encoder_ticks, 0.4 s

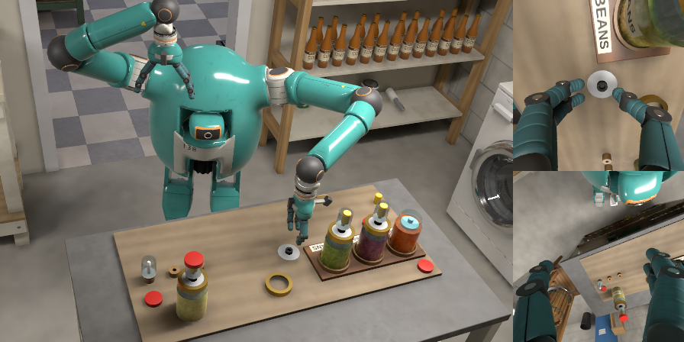R joints 130 60 -51 106 136 -116 3, 283 -115 397, 0 0 -100, 0 100 0, 126, tips 0 -75 146, 12 74 147, -12 74 147. L joints 112 74 -100 98 -73 75 52, 496 282 87, -1 0 -100, 99 16 -1, 39, tips 0 29 146, 12 -27 147, -12 -27 147. Torso joints 461. Base. Camera 1677 14 1259, -77 8 -63, 3 99 10
3526,2731,1465,3256,3591,732,2085,126,0,-75,146,12,74,147,-12,74,147,3320,2888,905,3161,1215,2902,2637,39,0,29,146,12,-27,147,-12,-27,147,461,0,0,2048

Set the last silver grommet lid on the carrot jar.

3526,2731,1466,3256,3592,732,2085,126,0,-75,146,12,74,147,-12,74,147,3285,2841,902,3128,1195,2861,2666,39,0,29,146,12,-27,147,-12,-27,147,462,0,0,2048
